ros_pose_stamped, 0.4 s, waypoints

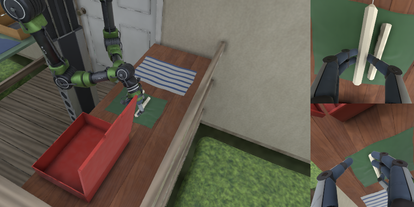R 505 -74 133, -6 -1 -100, -98 16 5, 43, tips 0 -31 145, 12 29 147, -12 29 146. L 412 51 54, -7 14 -99, 97 26 -3, 19, tips 0 18 144, 12 -17 146, -12 -19 146. Base. Camera 987 -624 973, -37 57 -73, 82 57 4
right_pose: {position: {x: 0.5053, y: -0.0737, z: 0.1332}, orientation: {x: 0.646, y: -0.763, z: -0.016, w: 0.023}}
right_gripper: {position: 0.0430}
right_thumb: {thumb_x: 0.0000, thumb_y: -0.0309, thumb_z: 0.1453}
right_index: {index_x: 0.0115, index_y: 0.0293, index_z: 0.1466}
right_middle: {middle_x: -0.0115, middle_y: 0.0292, middle_z: 0.1463}
left_pose: {position: {x: 0.4119, y: 0.0506, z: 0.0538}, orientation: {x: -0.608, y: -0.790, z: -0.033, w: 0.069}}
left_gripper: {position: 0.0189}
left_thumb: {thumb_x: 0.0000, thumb_y: 0.0177, thumb_z: 0.1438}
left_index: {index_x: 0.0115, index_y: -0.0173, index_z: 0.1455}
left_middle: {middle_x: -0.0115, middle_y: -0.0191, middle_z: 0.1459}
base: {forward: 0.0000, left: 0.0000, turn_left: 0.000}

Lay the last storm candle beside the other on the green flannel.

right_pose: {position: {x: 0.5094, y: -0.0824, z: 0.1400}, orientation: {x: 0.642, y: -0.767, z: -0.012, w: 0.014}}
right_gripper: {position: 0.0434}
right_thumb: {thumb_x: 0.0000, thumb_y: -0.0315, thumb_z: 0.1452}
right_index: {index_x: 0.0115, index_y: 0.0297, index_z: 0.1467}
right_middle: {middle_x: -0.0115, middle_y: 0.0296, middle_z: 0.1464}
left_pose: {position: {x: 0.4143, y: 0.0385, z: 0.0529}, orientation: {x: -0.608, y: -0.791, z: -0.034, w: 0.065}}
left_gripper: {position: 0.0046}
left_thumb: {thumb_x: 0.0000, thumb_y: 0.0064, thumb_z: 0.1398}
left_index: {index_x: 0.0115, index_y: -0.0085, index_z: 0.1425}
left_middle: {middle_x: -0.0115, middle_y: -0.0078, middle_z: 0.1421}
base: {forward: 0.0001, left: -0.0001, turn_left: 0.001}
